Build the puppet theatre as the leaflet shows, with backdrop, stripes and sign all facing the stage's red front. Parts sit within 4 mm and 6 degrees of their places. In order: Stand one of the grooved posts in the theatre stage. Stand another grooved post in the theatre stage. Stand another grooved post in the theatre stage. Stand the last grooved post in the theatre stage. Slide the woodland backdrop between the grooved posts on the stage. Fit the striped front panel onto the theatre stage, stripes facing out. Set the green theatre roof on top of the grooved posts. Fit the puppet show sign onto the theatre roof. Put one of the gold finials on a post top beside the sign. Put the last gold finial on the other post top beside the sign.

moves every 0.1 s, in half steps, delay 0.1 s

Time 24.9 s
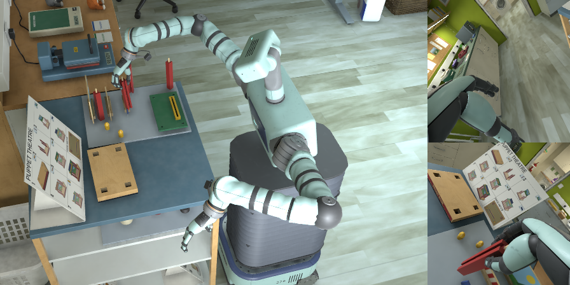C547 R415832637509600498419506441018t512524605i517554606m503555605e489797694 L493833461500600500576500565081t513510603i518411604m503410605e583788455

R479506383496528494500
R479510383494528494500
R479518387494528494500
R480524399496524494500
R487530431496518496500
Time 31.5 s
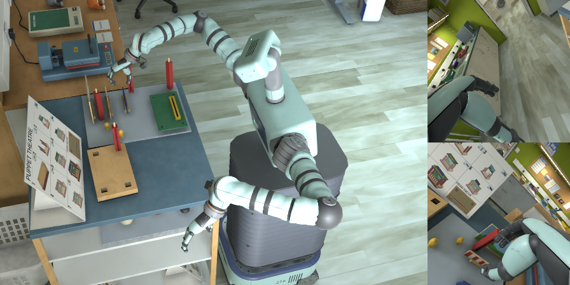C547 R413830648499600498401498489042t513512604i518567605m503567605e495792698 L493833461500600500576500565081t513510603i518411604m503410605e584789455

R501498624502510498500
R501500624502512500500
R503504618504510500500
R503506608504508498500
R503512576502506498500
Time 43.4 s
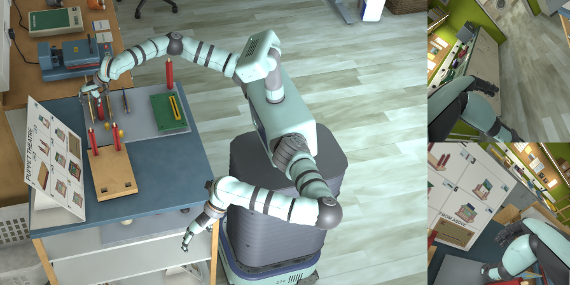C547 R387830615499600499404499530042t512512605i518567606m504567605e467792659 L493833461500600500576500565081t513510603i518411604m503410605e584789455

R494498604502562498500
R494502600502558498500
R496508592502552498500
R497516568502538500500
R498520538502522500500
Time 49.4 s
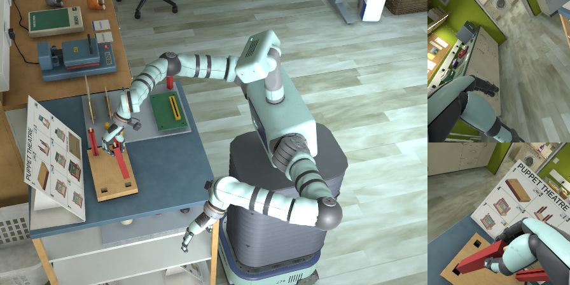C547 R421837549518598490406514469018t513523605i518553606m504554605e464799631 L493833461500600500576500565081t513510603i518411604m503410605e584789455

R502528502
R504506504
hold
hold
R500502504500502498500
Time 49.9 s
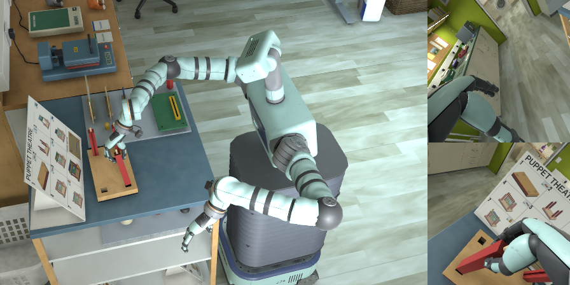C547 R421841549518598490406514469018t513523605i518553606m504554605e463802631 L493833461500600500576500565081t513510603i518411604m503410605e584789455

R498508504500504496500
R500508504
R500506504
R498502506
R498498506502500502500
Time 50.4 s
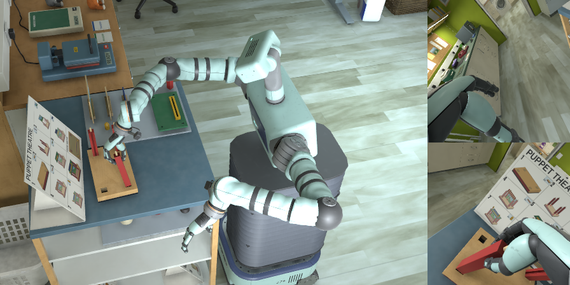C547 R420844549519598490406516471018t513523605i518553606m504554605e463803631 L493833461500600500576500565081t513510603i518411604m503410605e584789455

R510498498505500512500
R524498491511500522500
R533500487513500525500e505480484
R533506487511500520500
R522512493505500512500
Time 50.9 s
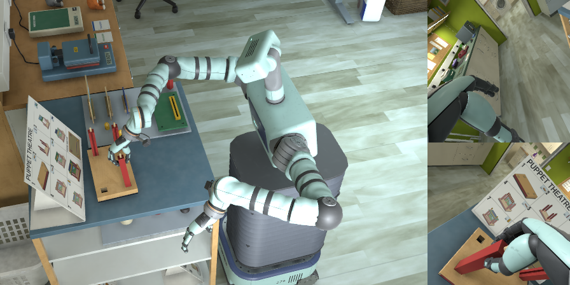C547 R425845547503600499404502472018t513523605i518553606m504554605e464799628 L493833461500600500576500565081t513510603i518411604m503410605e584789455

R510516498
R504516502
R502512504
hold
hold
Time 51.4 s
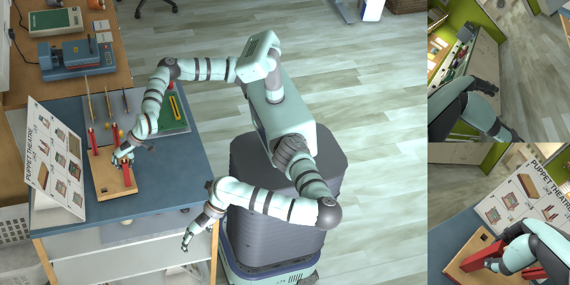C547 R426849547501600499404501472018t513523605i518553606m504554605e464801628 L493833461500600500576500565081t513510603i518411604m503410605e584789455

hold
R502496502
Rt501506499i500496499m500498499
Rt500502500i500499500m500499500
Rt500499500i500501500m500501500
Rt500499500i500501500m500502500
Rt500498500i500502500m500502500
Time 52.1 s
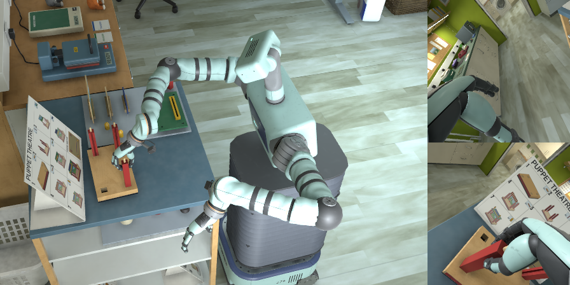C547 R426849547501600499404501472020t513521605i518554606m504554606e464801628 L493833461500600500576500565081t513510603i518411604m503410605e584789455

Rt500498500i500503500m500503500
Rt500495500i500507500m500506500
Rt500492500i500510500m500509500
Rt500495500
hold
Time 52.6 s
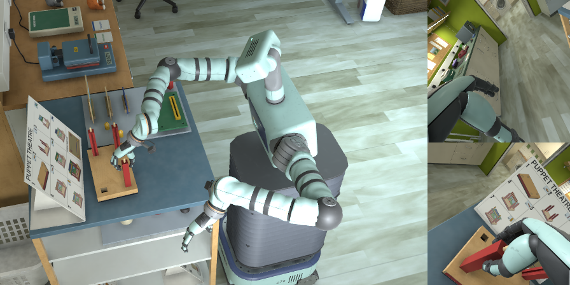C547 R426849547501600499404501472031t513517605i518561606m504561605e464801628 L493833461500600500576500565081t513510603i518411604m503410605e584789455

Ri500501499
hold
hold
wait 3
R502470502t500498499i500502500m500502499
R502444502
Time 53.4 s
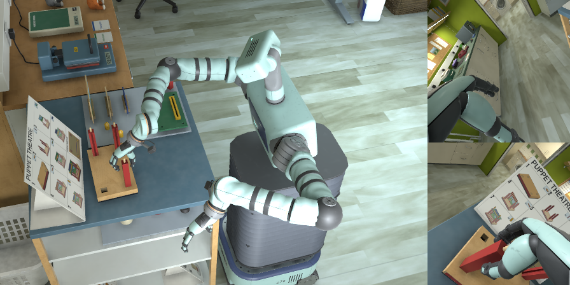C547 R426849547501600499404501472038t512514605i518565605m504565606e464801628 L493833461500600500576500565081t513510603i518411604m503410605e584789455

R504432506t500498500m500501500
R505432516500502500500
R510446546500508500500
R515462581500516500500
R519474607500520500500
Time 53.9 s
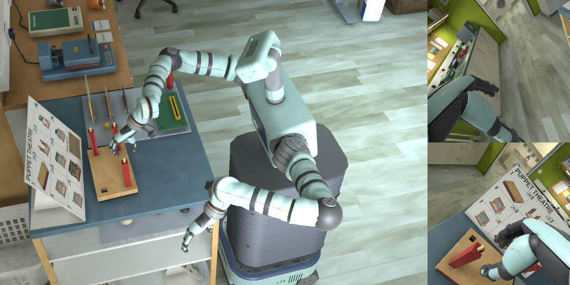C547 R428832556501600499403500478042t512512605i518566605m504566605e465791636 L493833461500600500576500565081t513510603i518411604m503410605e584789455

R525482621502522500500
R527486627502524500500
R525488627502524498500
R525492625502524498500
R525494625502524498500
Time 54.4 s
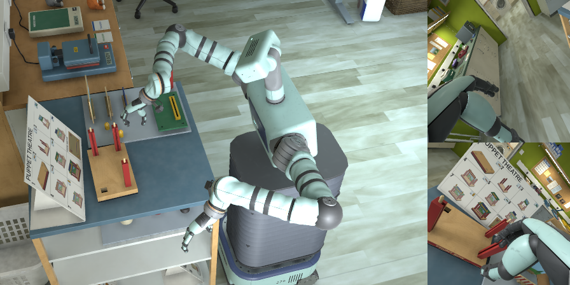C547 R435829589500600499400500499042t512512605i518566605m504566605e472784664 L493833461500600500576500565081t513510603i518411604m503410605e584789455

R525496627502524498500
R527498627502524498500
R527498627500524498500
R525498627500524498500
R525498625502524500500
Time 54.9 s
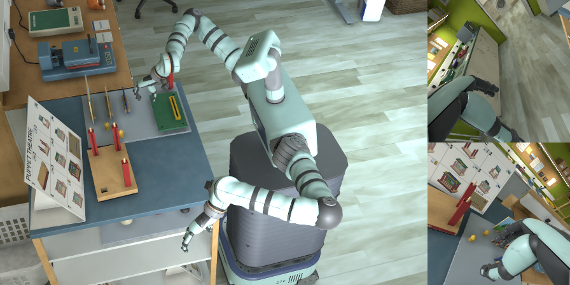C547 R441829619500600498402500519042t512512605i518566605m504566605e485783685 L493833461500600500576500565081t513510603i518411604m503410605e584789455

R525498625502524500500
R527500625502524498500
R527500625502524498500
R525500627502524498500
R525502627502524500500
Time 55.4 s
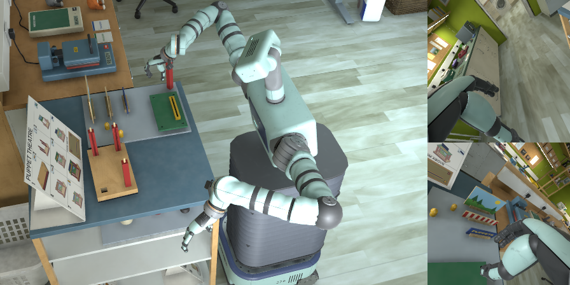C547 R448829653500600499408500540042t512512605i518566605m504566605e511787705 L493833461500600500576500565081t513510603i518411604m503410605e583789455

R525502625502524500500e593518528
R527504623502524500500e585522520
R525506617502522500500e576518511
R521510607502520498500e562514507
R517514579502516498500
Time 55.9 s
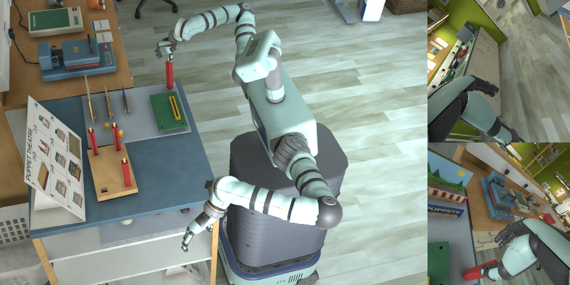C547 R455831689500600499420500560042t512512605i518566605m504566605e540792712 L493833461500600500576500565081t513510603i518411604m503410605e583789455

R512516547502510500500
R505510520
R502502506
hold
hold
hold
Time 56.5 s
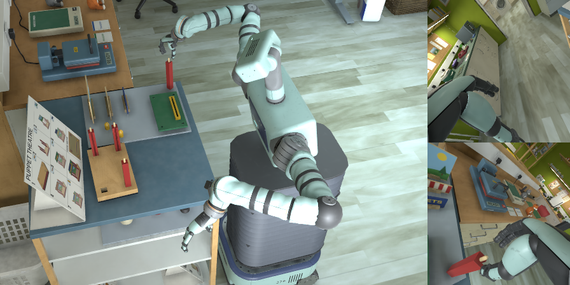C547 R456834695500600500422500563042t512512605i518566605m504566605e543793712 L493833461500600500576500565081t513510603i518411604m503410605e583788455

hold
R502496498
hold
R502498498
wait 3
R502516500t500506500i500495500m500495500
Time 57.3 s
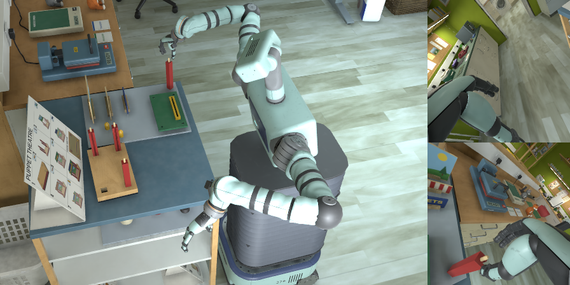C547 R456834695500600500422500563042t512512605i518566605m504566605e543793712 L493833461500600500576500565081t513510603i518411604m503410605e583788455

R502536500
R504546500t500506500i500495500m500495500
R504550500t500505500i500496500m500495500e496506502
R502546500t500505500i500496500m500495500
R502536500t500505500i500496500m500495500
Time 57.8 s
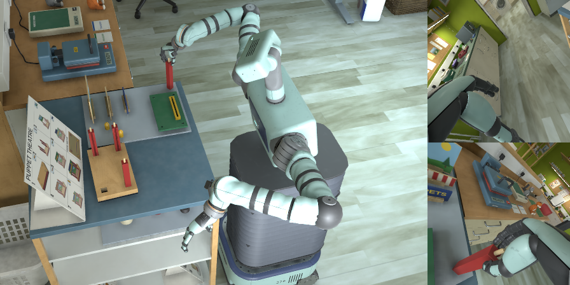C547 R456847695500600500422500563027t512519605i518559605m504559605e542793712 L493833461500600500576500565081t513510603i518411604m503410605e583788455

R502518500t500506500i500496500m500495500
Rt500505500i500496500m500495500
Rt500505500i500496500m500495500
Rt500501499i500495500m500500499
R502498500t500506498i500498499m500498499
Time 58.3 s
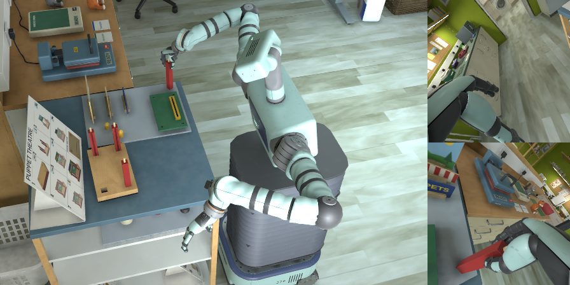C547 R456850695500600500422500563019t513523605i518555606m504554606e542793712 L493833461500600500576500565081t513510603i518411604m503410605e583788455

Rt501511497i500497499m500497499
hold
Ri500496499m500496499
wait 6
Rt501509498
hold
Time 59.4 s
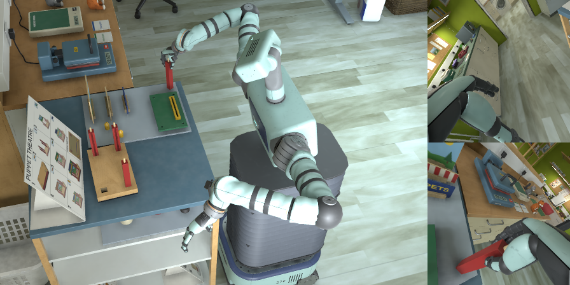C547 R456850695500600500422500563018t513525605i518555605m503555606e542793712 L493833461500600500576500565081t513510603i518411604m503410605e583788455

hold
Rt500509498
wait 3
R500472496
R497446484500498500500
R488430455500492502500
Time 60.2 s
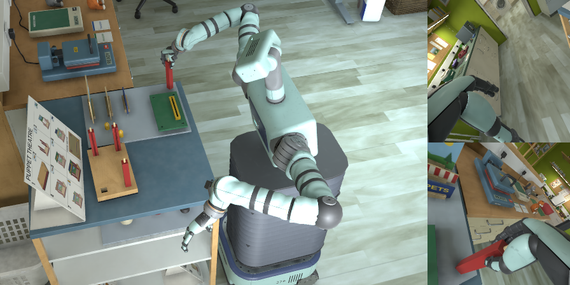C547 R456848695500600500422500563018t513525605i518555605m503555606e542793712 L493833461500600500576500565081t513510603i518411604m503410605e583788455

R479424425500484504500e454496498
R472430405500480504500e434494495
R468442395498480504500
R469450391498478506500
R469454391498478506500
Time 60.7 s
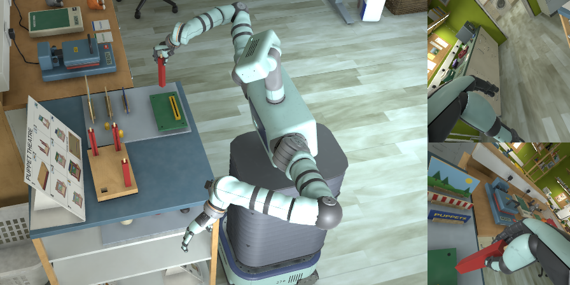C547 R448829671497600499413498550018t513525605i518555605m503555606e524789710 L493833461500600500576500565081t513510603i518411604m503410605e583789455

R469458389498478506500
R469460387498476504500
R467462386498476504500
R467464386496478506500e418474442
R467468386496478506500
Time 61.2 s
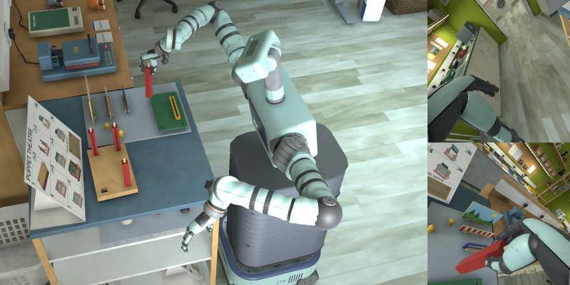C547 R438818640493600497405494530018t513525605i518555605m503555606e499783697 L493833461500600500576500565081t513510603i518411604m503410605e583789455

R467468386498476506500
R467470386496476506500
R467472386496476506500
R465476386496476506500
R465480386496478506500
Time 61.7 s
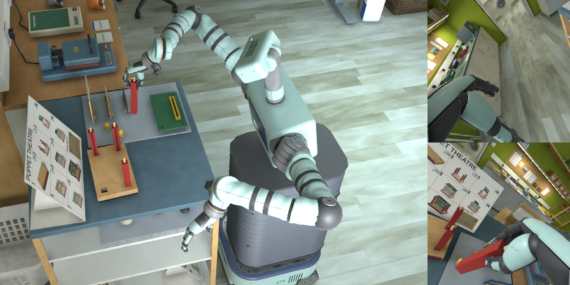C547 R428810608490599493401491508018t513525605i518555605m503555606e481779677 L493833461500600500576500565081t513510603i518411604m503410605e583789455

R465486386494478506500
R465490386494476506500
R463498386494476506500
R463508386494476506500
R463522390494478506500
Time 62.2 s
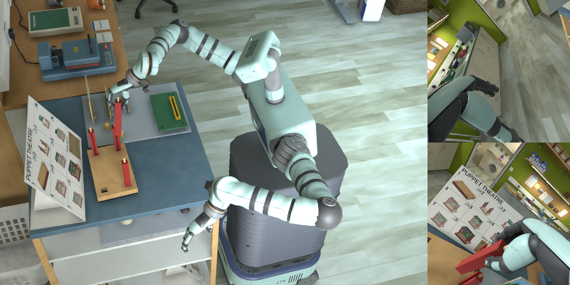C547 R418808575489599487402488487018t513525605i518555605m503555606e469782652 L493833461500600500576500565081t513510603i518411604m503410605e584789455

R464536396494478506500
R468560407496480506500
R473580423496484506500e487552433
R480594445496488504500
R485598469496492504500
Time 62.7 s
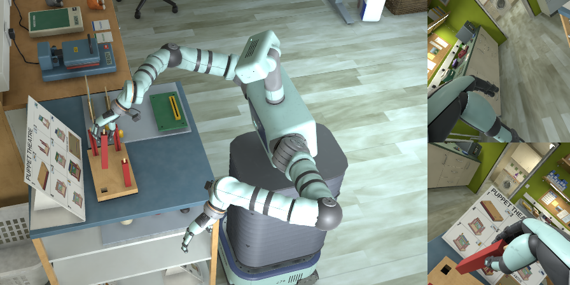C547 R410824548490598482406485470018t513525605i518555605m503555606e464795632 L493833461500600500576500565081t513510603i518411604m503410605e584789455

R493584488
R496558500
R500530504
hold
hold
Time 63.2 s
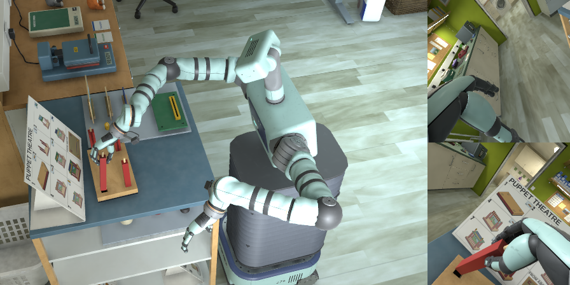C547 R408841545489597481407483468018t513525605i518555605m503555606e463803631 L493833461500600500576500565081t513510603i518411604m503410605e584789455

hold
hold
hold
R502496506
R502496506
hold
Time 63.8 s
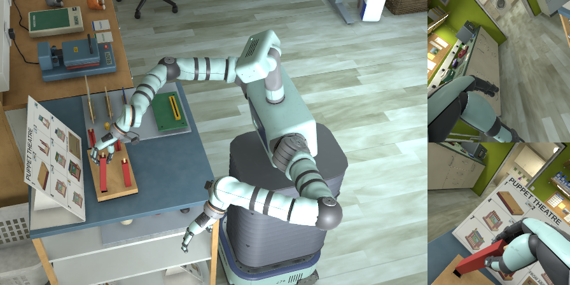C547 R408841545489597481407483468018t513525605i518555605m503555606e463803631 L493833461500600500576500565081t513510603i518411604m503410605e584789455

R502496504
hold
hold
R502502502500496500500
R502508502502494502500
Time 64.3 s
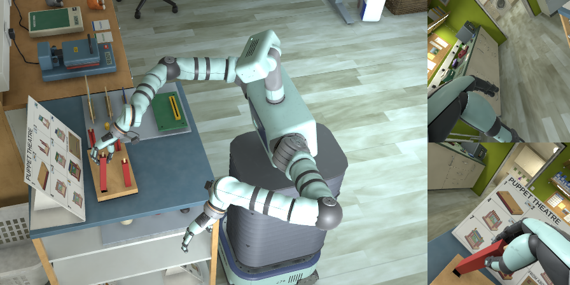C547 R408841545489597481407483468018t513525605i518555605m503555606e463803631 L493833461500600500576500565081t513510603i518411604m503410605e584789455

R502510504502496502500
R504508504
R506502506
R504498508
R496498496510500494500
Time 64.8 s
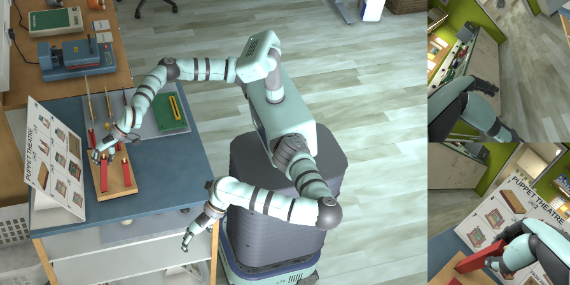C547 R408844546489598481408483465018t513525605i518555605m503555606e463804633 L493833461500600500576500565081t513510603i518411604m503410605e584789455

R491498480522500489500
R487500471524500489500
R489504472522500491500
R495512482512500495500
R500514496
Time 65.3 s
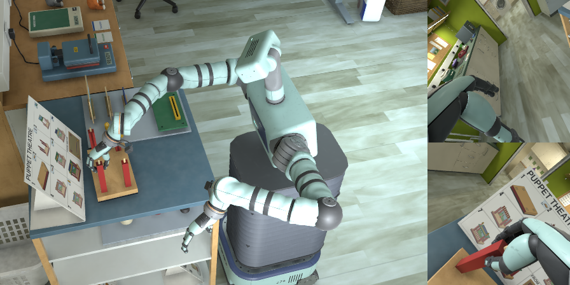C547 R405846540498600499407498463018t513525605i518555605m503555606e466804616 L493833461500600500576500565081t513510603i518411604m503410605e584789455

R500514504500500500500
R502510504
hold
hold
R502498502
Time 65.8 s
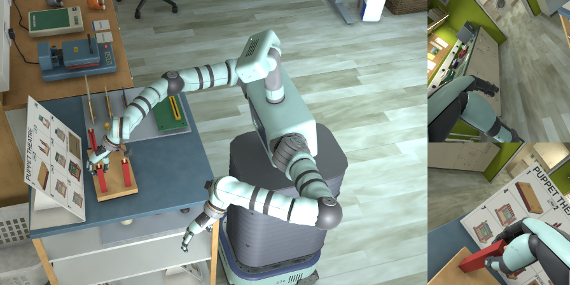C547 R405849540498600500407498463018t513525605i518555605m503555606e467806613 L493833461500600500576500565081t513510603i518411604m503410605e584789455

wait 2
Rt501507498i500497499m500497499
Rt500502500i500499500m500499500
Rt500499500i500501500m500501500
Rt500499500i500501500
Rt500498500i500502500m500502500
Rt500498500i500503500m500503500
Rt500494500i500506500m500506500
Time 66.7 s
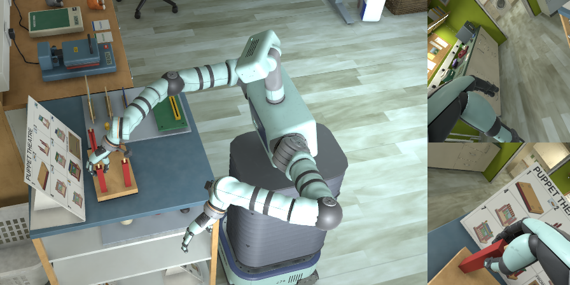C547 R405849540498600500407498463022t513522605i518557605m503556606e467806613 L493833461500600500576500565081t513510603i518411604m503410605e584789455

Rt500491500i500508500m500508500
Rt500493499i500505500m500506499
hold
hold
hold
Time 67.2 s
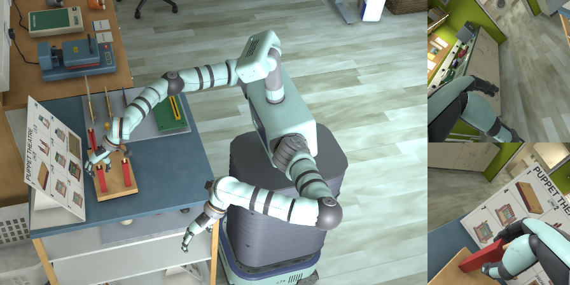C547 R405849540498600500407498463038t513514604i518564605m503564605e467806613 L493833461500600500576500565081t513510603i518411604m503410605e584789455

hold
hold
hold
R504496502
hold
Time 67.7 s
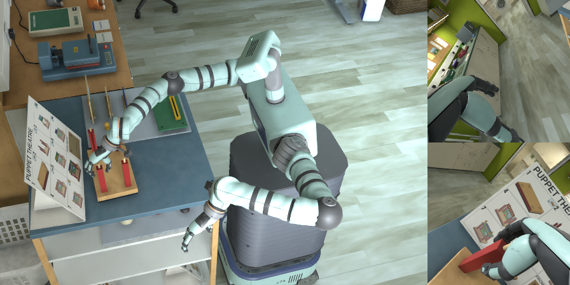C547 R405849540498600500407498463038t513514604i518564605m503565605e467806613 L493833461500600500576500565081t513510603i518411604m503410605e584789455

hold
hold
R504472504t500501500i500499500
R504446504t500505500i499496500m500499500
R504432506t500502500i500498500m500498500
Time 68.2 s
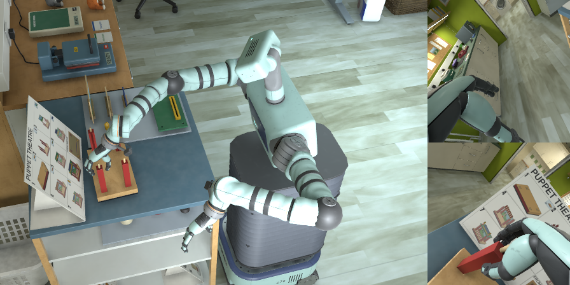C547 R405844540498600499407498463036t513515604i518563605m503564605e467803613 L493833461500600500576500565081t513510603i518411604m503410605e584789455

R499432514t500502500i500498500m500499500
R490446546t500506499i500496499m500497499e493472530
R481464579500502500500t500501500i500499500m500500501e483478563
R474478603500504500500t500504500i500497500m500499500
R469486617500504498500t500497501i500502501
